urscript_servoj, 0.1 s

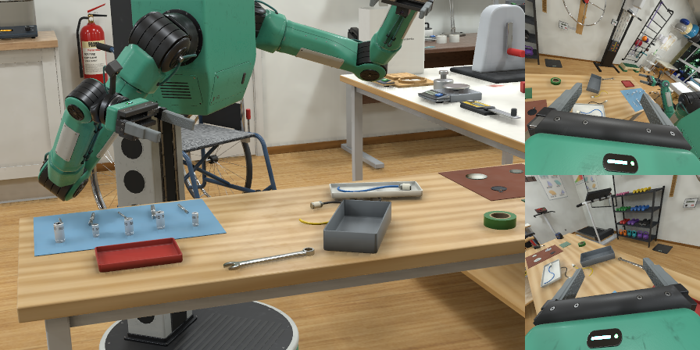R joints -37 12 81 139 -90 61 -29, 262 -565 208, 97 -10 -23, -10 -99 1, 110. L joints 65 32 -38 103 -67 61 -16, 571 21 397, -1 -98 -21, -97 -5 25, 110. Torso joints 582. Camera 1033 -1977 540, -37 89 -26, 93 37 -4
servoj([-0.6434, 0.2008, 1.4159, 2.4296, -1.5651, 1.0617, -0.5050]) # right
rq_move(0) # right
servoj([1.1331, 0.5573, -0.6696, 1.8000, -1.1631, 1.0622, -0.2791]) # left
rq_move(0) # left
set_torso([0.582])

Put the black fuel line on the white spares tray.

servoj([-0.6437, 0.2011, 1.4149, 2.4304, -1.5665, 1.0616, -0.5043]) # right
servoj([1.1322, 0.5566, -0.6684, 1.7989, -1.1636, 1.0637, -0.2801]) # left
set_torso([0.608])
